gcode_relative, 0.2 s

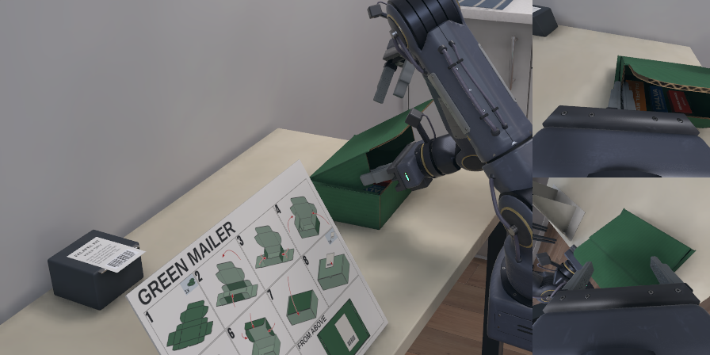R 490 -97 212, 4 62 -78, 71 -57 -42, 105. L 450 56 102, 89 12 -44, 15 -99 3, 2. Base. Camera -305 1340 832, 55 -71 -44, -81 -59 -6

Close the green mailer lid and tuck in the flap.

T1 G91 G1 X20.6 Y14.0 Z-24.9 A3.2 B2.1 C7.3 S104.8
T2 G91 G1 X-0.3 Y0.1 Z-0.1 A0.0 B0.0 C0.0 S0.0
